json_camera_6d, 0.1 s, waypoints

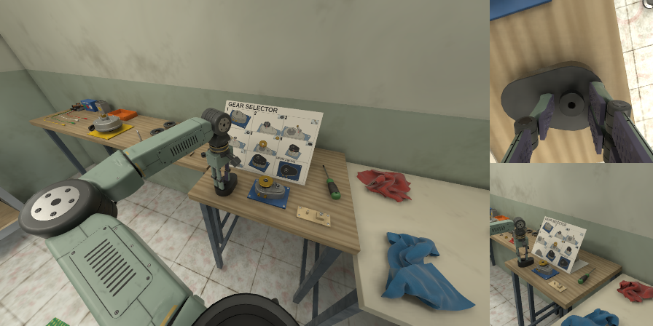R -86 68 642, 0 78 62, -60 50 -62, 36. Base. Camera 1357, 0 -78 -62
{"arm": {"position": [-0.086, 0.068, 0.642], "rotation": [0.798, 0.376, -0.472, -0.603, 0.497, -0.624], "gripper": 0.036}, "base": [0.000, 0.000, 0.000]}

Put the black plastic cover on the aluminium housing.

{"arm": {"position": [-0.086, 0.067, 0.642], "rotation": [0.798, 0.376, -0.471, -0.603, 0.498, -0.624], "gripper": 0.016}, "base": [0.001, 0.000, 0.000]}
